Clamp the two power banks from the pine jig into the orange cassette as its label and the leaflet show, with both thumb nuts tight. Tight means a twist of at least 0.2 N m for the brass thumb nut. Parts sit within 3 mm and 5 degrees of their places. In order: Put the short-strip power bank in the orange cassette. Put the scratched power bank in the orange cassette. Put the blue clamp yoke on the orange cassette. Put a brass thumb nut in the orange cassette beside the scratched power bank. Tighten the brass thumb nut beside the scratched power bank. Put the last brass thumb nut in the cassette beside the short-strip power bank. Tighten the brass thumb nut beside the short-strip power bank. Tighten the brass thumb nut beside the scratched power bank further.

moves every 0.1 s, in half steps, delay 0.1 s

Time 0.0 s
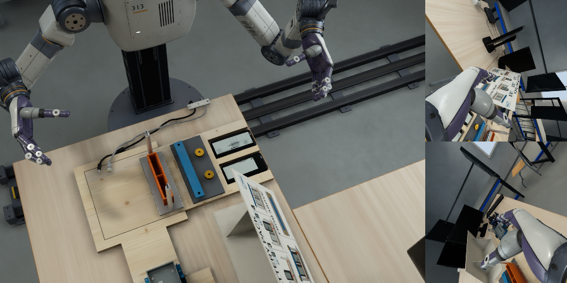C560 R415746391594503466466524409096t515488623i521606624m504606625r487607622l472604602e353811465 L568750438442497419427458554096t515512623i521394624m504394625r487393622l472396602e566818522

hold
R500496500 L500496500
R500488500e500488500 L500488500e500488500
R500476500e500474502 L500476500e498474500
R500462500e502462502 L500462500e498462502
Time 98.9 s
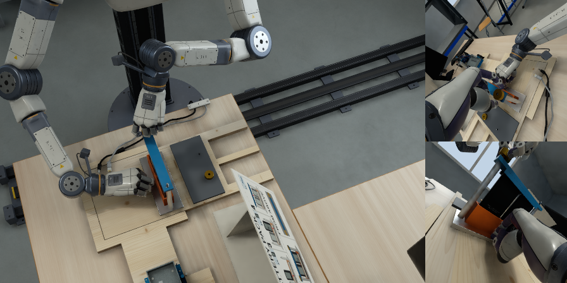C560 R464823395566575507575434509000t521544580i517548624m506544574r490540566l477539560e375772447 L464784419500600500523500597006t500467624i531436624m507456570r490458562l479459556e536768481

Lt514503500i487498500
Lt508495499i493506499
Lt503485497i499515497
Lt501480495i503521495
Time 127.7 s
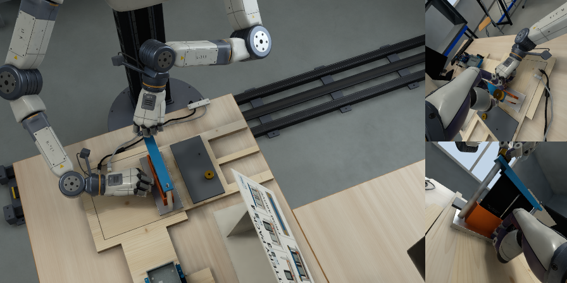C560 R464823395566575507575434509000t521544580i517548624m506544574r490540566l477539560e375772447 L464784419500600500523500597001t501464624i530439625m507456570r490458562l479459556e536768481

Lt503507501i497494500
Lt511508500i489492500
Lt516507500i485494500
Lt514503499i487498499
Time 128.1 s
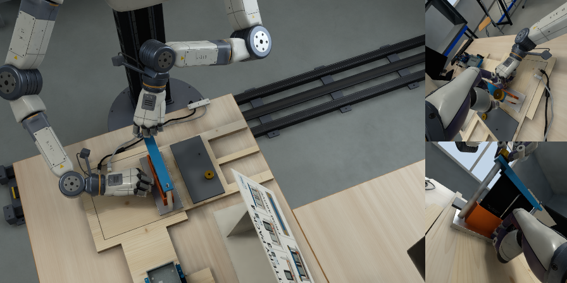C560 R464823395566575507575434509000t521544580i517548624m506544574r490540566l477539560e375772447 L464784419500600500523500597011t504470625i527433625m507456570r490458562l479459556e536768481

Lt508495499i494506499
Lt503485496i499515497
Lt501480495i502520495
Lt496482495i503520495
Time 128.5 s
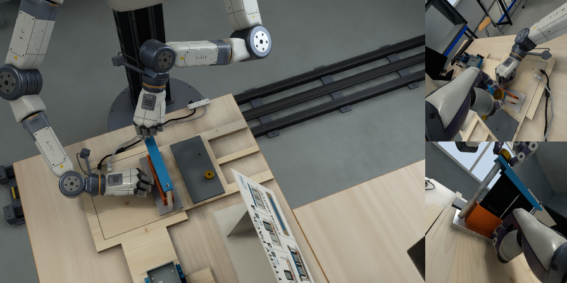C560 R464823395566575507575434509000t521544580i517548624m506544574r490540566l477539560e375772447 L464784419500600500523500597011t517470624i515433625m507456570r490458562l479459556e536768481

Li504520494
Lt497481494
Lt498480494i504521493
Lt499479494i504521493
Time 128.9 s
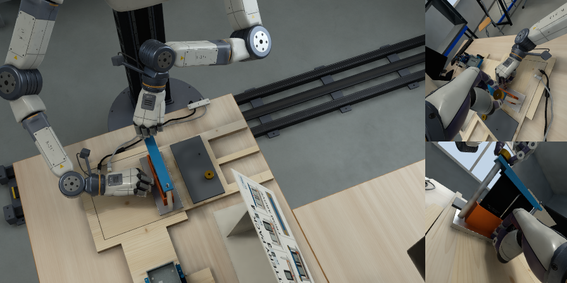C560 R464823395566575507575434509000t521544580i517548624m506544574r490540566l477539560e375772447 L463784419500600500523500597009t514469624i517434625m507456570r490458562l479459556e536768481

Lt500478494
Lt501478495i502522493
Lt503478495
Lt505478495i498521493
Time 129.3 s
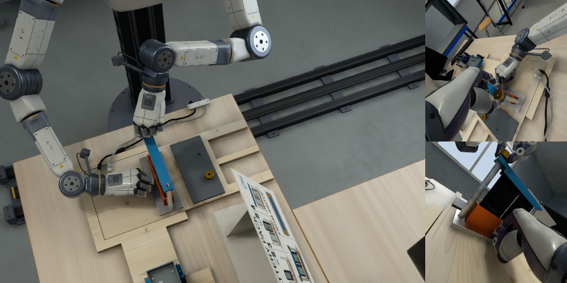C560 R464823395566575507575434509000t521544580i517548624m506544574r490540566l477539560e375772447 L464784419500600500523500597006t507467624i524436625m507456570r490458562l479459556e536768481

Lt496498500i503503500
Lt495501500i504500500
Lt495502499i504499499
Lt500504499i499496499
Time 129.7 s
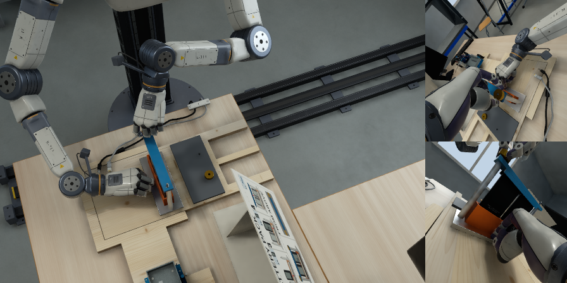C560 R464823395566575507575434509000t521544580i517548624m506544574r490540566l477539560e375772447 L464784419500600500523500597003t502465625i530438626m507456570r490458562l479459556e536768481

Lt507507500i492493500
Lt514508500i486492500
Lt516506500i486495500
Lt511499499i491502499
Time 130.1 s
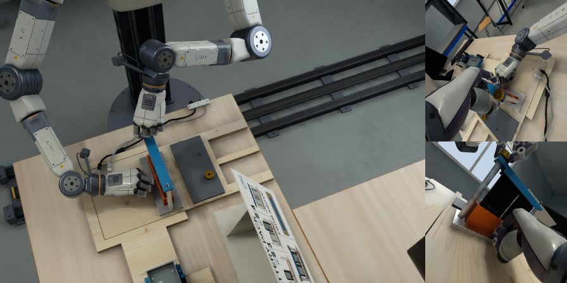C560 R464823395566575507575434509000t521544580i517548624m506544574r490540566l477539560e375772447 L464784419500600500523500597013t507471624i524431625m507456570r490458562l479459556e536768481

Lt505489498i497512498
Lt501481496i501519496
Lt496481495i503521495
Li504520494
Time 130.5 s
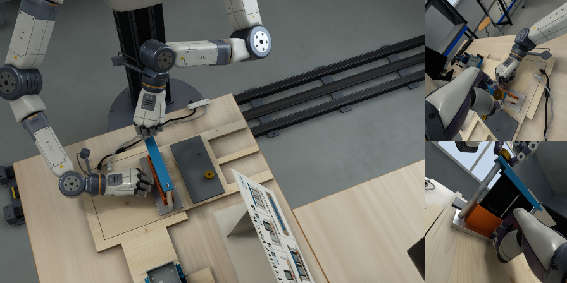C560 R464823395566575507575434509000t521544580i517548624m506544574r490540566l477539560e375772447 L464784419500600500523500597010t518469624i515433625m507456570r490458562l479459556e536768481

Lt496482494i504521493
Lt497481494i504521493
Lt497479494i504521493
Lt497478494i504521493
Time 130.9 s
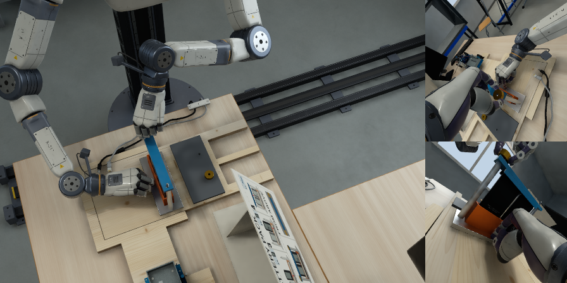C560 R464823395566575507575434509000t521544580i517548624m506544574r490540566l477539560e375772447 L463784419500600500523500597010t515469624i517433625m507456570r490458562l479459556e536768481

Lt497477494i503522493
Li501522493
Lt500477494i499522493
Lt491495499i504504499
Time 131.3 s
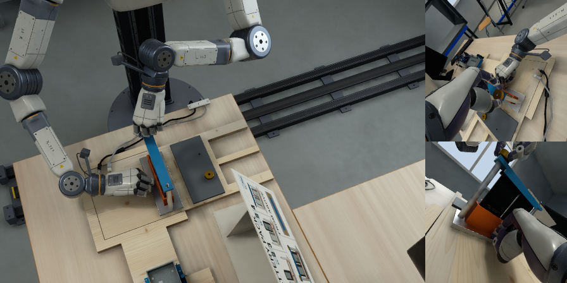C560 R464823395566575507575434509000t521544580i517548624m506544574r490540566l477539560e375772447 L463784419500600500523500597006t511467625i527437625m507456570r490458562l479459556e536768481

Lt490497499i504502500
L503506494500500500500t489499498i505499499
Lt496501499i502497500
Lt504506500i495494500
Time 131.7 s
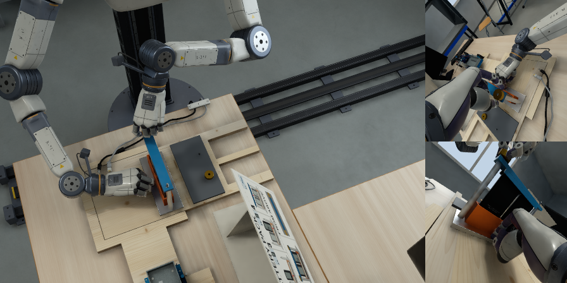C560 R464823395566575507575434509000t521544580i517548624m506544574r490540566l477539560e375772447 L464785419500600500523500597004t500466624i532438625m507456570r490458562l479459556e536768481

Lt512508500i488492500
Lt516507500i484494500
Lt513502500i489499500
Lt507493498i495508498
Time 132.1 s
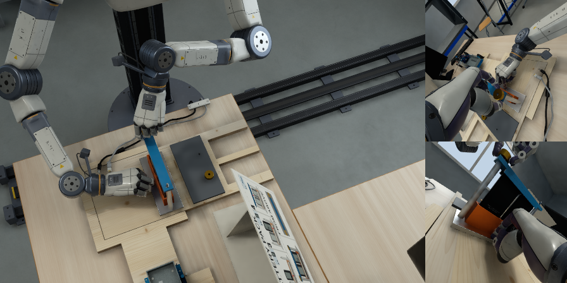C560 R464823395566575507575434509000t521544580i517548624m506544574r490540566l477539560e375772447 L464785419500600500523500597016t514473624i518429625m507456570r490458562l479459556e536768481

Lt502483496i500517496
Lt501479494i503521494
Lt496482495
Li504520494
Lt497481494
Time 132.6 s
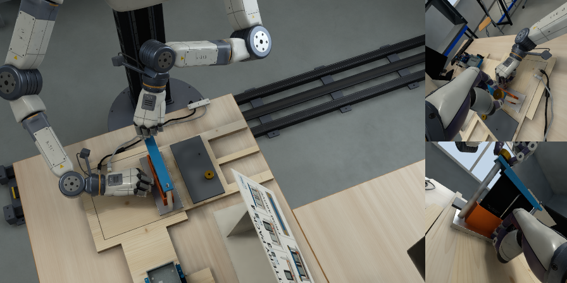C560 R464823395566575507575434509000t521544580i517548624m506544574r490540566l477539560e375772447 L464785419500600500523500597009t517469624i516433625m507456570r490458562l479459556e536768481

Lt497480494i504521493
Lt497479494
Lt497478494i503522493
Lt498478494i502522493
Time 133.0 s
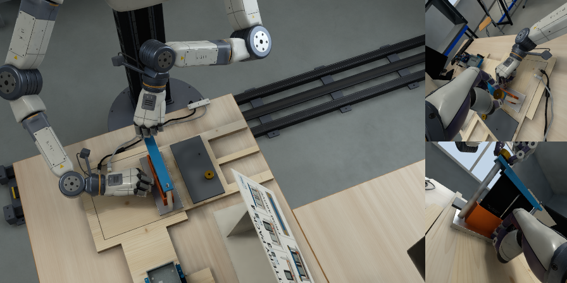C560 R464823395566575507575434509000t521544580i517548624m506544574r490540566l477539560e375772447 L464784419500600500523500597009t515468624i520433625m507456570r490458562l479459556e536768481

Lt498477494i500523493
hold
Lt501484497i497514496
Lt495492498i502506498
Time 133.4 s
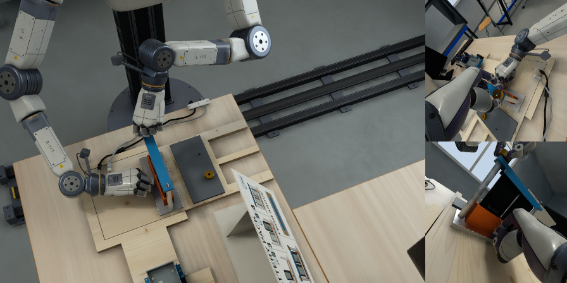C560 R464823395566575507575434509000t521544580i517548624m506544574r490540566l477539560e375772447 L463784419500600500523500597005t510467625i526438625m507456570r490458562l479459556e535768481

Lt489498498i506500499
Lt489500498i504498499
Lt497503499i498494500
Lt508507500i491492501
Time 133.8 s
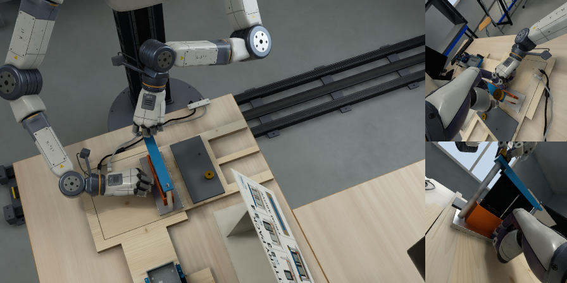C560 R464823395566575507575434509000t521544580i517548624m506544574r490540566l477539560e375772447 L464785419500600500523500597005t501466624i532437624m507456570r490458562l479459556e536768481

Lt514507500i486493500
Lt499500500i501500500
Lt499500500i499501500m500500501r500500501
Lt504503500i495500501m499501504r500500502l500501503
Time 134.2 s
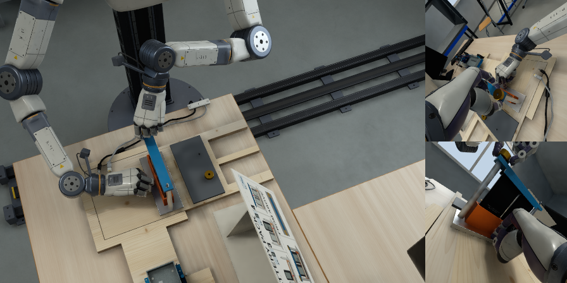C560 R464823395566575507575434509000t521544580i517548624m506544574r490540566l477539560e375772447 L464785419500600500523500597014t508472625i524431625m507456570r490458562l479459556e536768481

Ll500502503
L500496496t506510500i494494500
L500478496i497495500m500500501r500501501
L505460495l500500501
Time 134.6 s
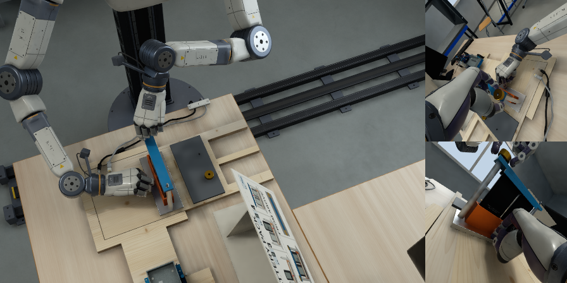C560 R464823395566575507575434509000t521544580i517548624m506544574r490540566l477539560e375772447 L464784419500600500523500597021t514478625i516428626m506457574r490458564l479461559e536768481

L525450491i499498500
L550454484r500501501
L582478478
L602506474r500501501
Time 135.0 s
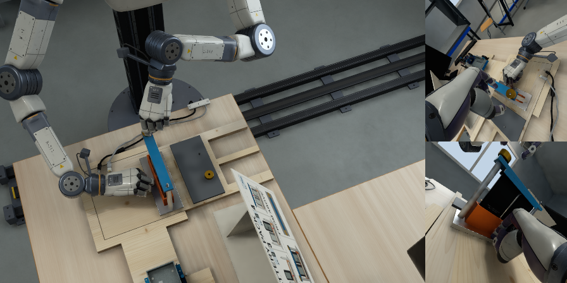C560 R464823395566575507575434509000t521544580i517548624m506544574r490540566l477539560e375772447 L470774417500600500523500597026t515482625i515425626m506457574r490459565l478461560e538765479

L611530470
L601550468
L581574468
L561594468e532518545
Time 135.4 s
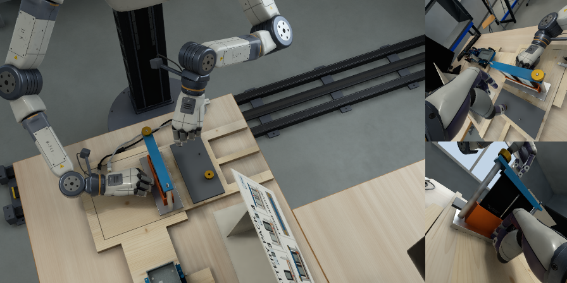C560 R464823395566575507575434509000t521544580i517548624m506544574r490540566l477539560e375772447 L491781412500600500523500597026t515482625i515425626m506457574r490460566l478461560e551765486

L551606470
L547610470
L543606473
L539598475
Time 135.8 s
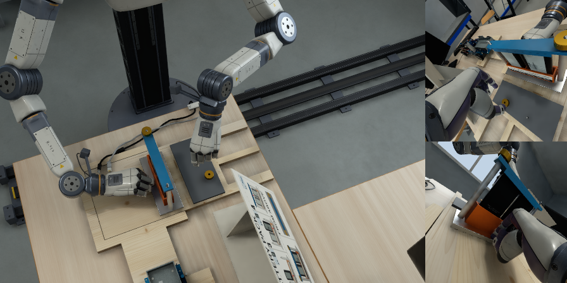C560 R464823395566575507575434509000t521544580i517548624m506544574r490540566l477539560e375772447 L502804406500600500523500597026t515482625i515424626m506457574r490460566l478461560e555770495

L532578480
L522554483
L511528491
hold
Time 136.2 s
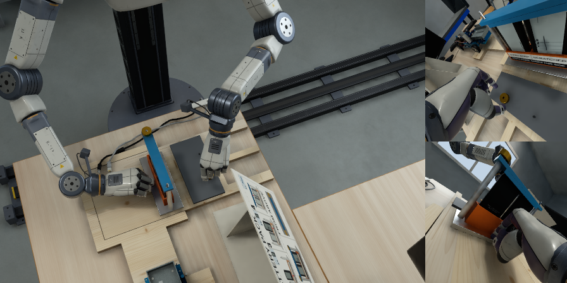C560 R464823395566575507575434509000t521544580i517548624m506544574r490540566l477539560e375772447 L507815403500600500523500597026t515482625i515424626m506457574r490460566l478461560e555772497

L500504496
hold
hold
L500512496
